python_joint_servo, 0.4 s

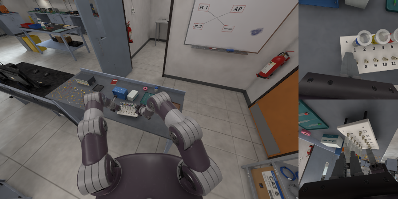R joints -28 52 28 81 -12 -35 -22, 564 112 145, 65 48 -59, -74 57 -35, 15. L joints 18 70 8 70 53 21 88, 608 296 69, 38 -18 -90, -43 -90 0, 0. Torso joints 868. Base. Camera 20 0 881, 66 0 -75, 0 -100 0
right.servo_j([-0.495, 0.902, 0.494, 1.416, -0.201, -0.613, -0.375])
right.gripper.move(0.015)
left.servo_j([0.310, 1.229, 0.138, 1.216, 0.933, 0.373, 1.532])
left.gripper.move(0.000)
torso.move(0.868)
base.move(0.000, 0.000, 0.000)

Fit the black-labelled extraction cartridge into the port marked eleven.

right.servo_j([-0.547, 1.002, 0.493, 1.338, -0.188, -0.728, -0.084])
right.gripper.move(0.000)
left.servo_j([0.310, 1.246, 0.136, 1.203, 0.931, 0.373, 1.535])
